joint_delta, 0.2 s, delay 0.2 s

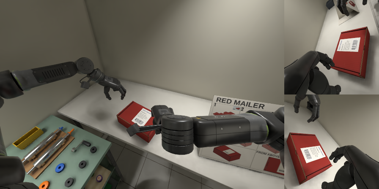R joints 87 17 -86 130 38 -97 90, 371 47 996, 20 7 -98, 93 30 21, 62, tips 15 9 124, 24 85 125, 6 85 125, -10 41 66, -21 39 60. L joints 112 66 -112 97 120 -54 -47, 483 294 988, 7 3 -100, -42 91 0, 51, tips 15 -14 125, 24 -80 126, 7 -80 126, -10 -40 66, -21 -39 60. Torso joints 288. Base. Head 16 38. Camera 96 26 1388, 73 22 -65, 28 -96 -1

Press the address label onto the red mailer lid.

R500498500500500497501501t500500500i500500500r500500499l500500500 L499499500499500499499501t500501500i500500500m500500500r500500500l500500500 B500500500
